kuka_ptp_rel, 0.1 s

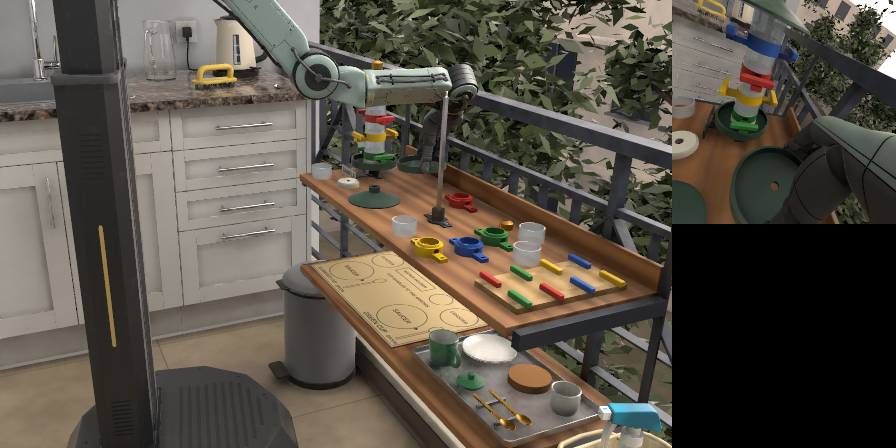R joints -1 34 58 40 -89 -68, 653 151 82, -19 8 -98, 29 96 3, 115, tips 19 -17 146, 27 123 150, 5 120 150, -16 118 145. Torso joints 711. Base. Camera 78 -1511 570, 19 91 -36, 98 -20 1

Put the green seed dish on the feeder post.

PTP_REL {A1 0.61, A2 -1.32, A3 4.23, A4 0.29, A5 -0.89, A6 3.75}
GRIP(105.1)
